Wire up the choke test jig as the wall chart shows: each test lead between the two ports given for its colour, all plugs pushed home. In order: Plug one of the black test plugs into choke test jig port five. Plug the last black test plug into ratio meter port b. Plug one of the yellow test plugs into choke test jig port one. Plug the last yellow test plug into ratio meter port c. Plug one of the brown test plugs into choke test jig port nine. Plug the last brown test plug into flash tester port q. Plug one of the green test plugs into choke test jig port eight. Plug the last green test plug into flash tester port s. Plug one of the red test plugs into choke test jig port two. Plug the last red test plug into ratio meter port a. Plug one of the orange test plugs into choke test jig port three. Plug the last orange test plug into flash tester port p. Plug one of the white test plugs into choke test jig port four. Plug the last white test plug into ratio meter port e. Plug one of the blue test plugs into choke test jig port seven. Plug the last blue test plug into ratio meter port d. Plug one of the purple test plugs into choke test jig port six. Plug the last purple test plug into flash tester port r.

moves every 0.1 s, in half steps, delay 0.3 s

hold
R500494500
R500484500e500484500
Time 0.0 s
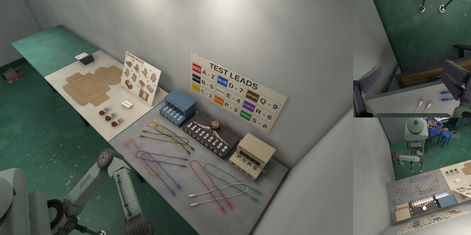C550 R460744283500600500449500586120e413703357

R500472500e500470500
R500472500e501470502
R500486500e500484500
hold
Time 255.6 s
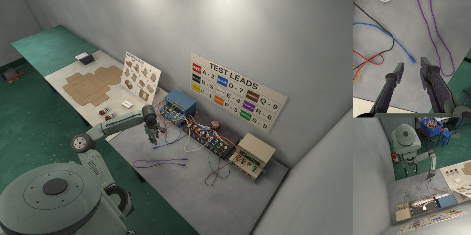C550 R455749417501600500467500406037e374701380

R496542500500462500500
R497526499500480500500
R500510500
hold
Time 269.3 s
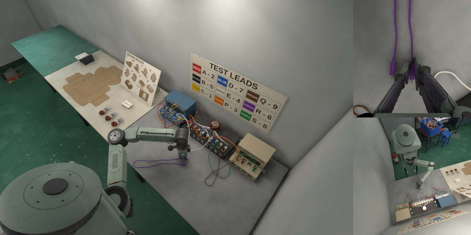C550 R498774397500600500499500600011e408722401

R501436502534526493500
R502430506556540489500e475438480
R502424506568548486500e463432472
R502416506570550487500
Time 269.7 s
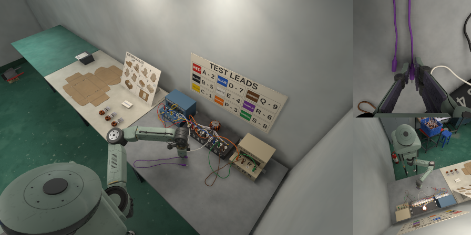C550 R498768397502600507505493600010e407719400

R504412505571550489500e458468476
R507410506572546491500e463494487
R520406512574544497500e474490489
R537406522576542502500e493500498
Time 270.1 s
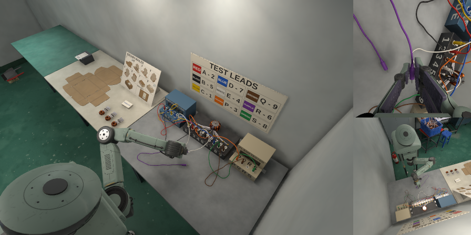C550 R498751398521584550534446577010e400706395

R564426537577540515500e525502509
R588454549575536526500e553508520
R599478554572532534500e565518524
R600492553571530539500e563530524
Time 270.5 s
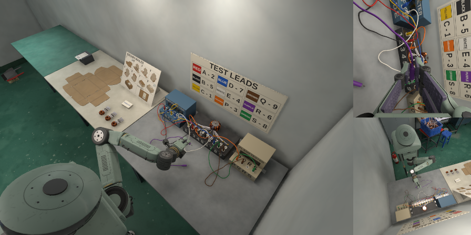C550 R503733400541553574550419531010e395705393

R601506555573528542500e559526520
R593522551570526546500e548520513
R574550540567526549500e533508506
R551578527561526551500e514524509
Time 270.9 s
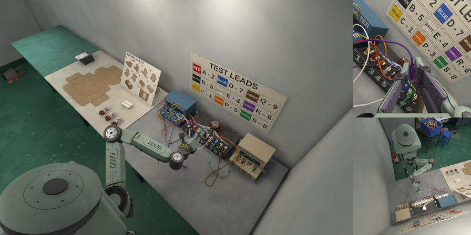C550 R523726411552521583569433474010e408707397

R527596515545522543500e507544512
R509600507526514528500e503542512
R500580500511506513500
R499558498504502505500
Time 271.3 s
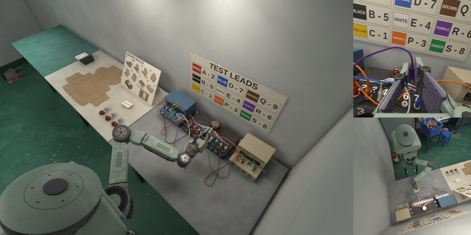C550 R539738419565501576575488435011e416711399

R500532500
hold
hold
R501504502
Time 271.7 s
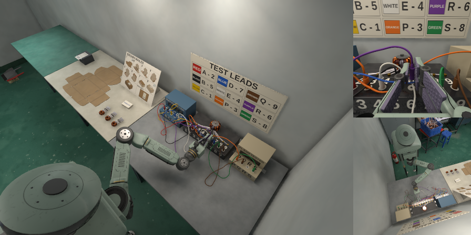C550 R540752419569500573573500431010e417719401

hold
R510504505
R519506505
R517512504
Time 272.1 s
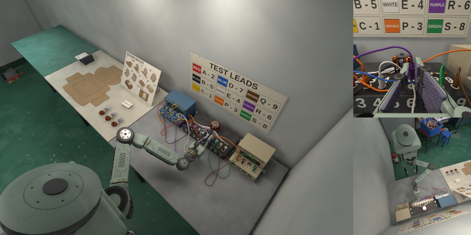C550 R540752420569500573573500431010e418720402

R506516500
R488512498
R477508496
R470504499
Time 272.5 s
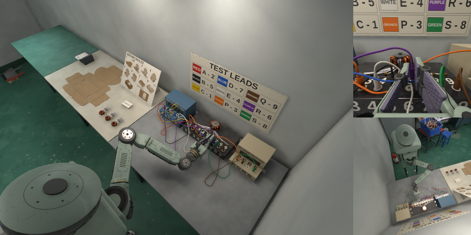C550 R542754420568500573573500432010e420721402

R471504498
R490504502
R510502503
R516502502
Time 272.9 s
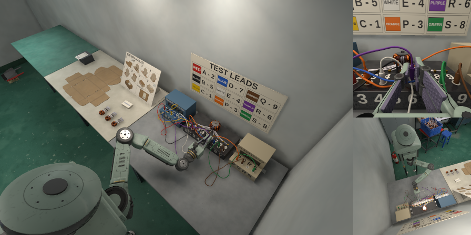C550 R538755420569500573573500431011e417721402

R512504502
R507504502
hold
hold
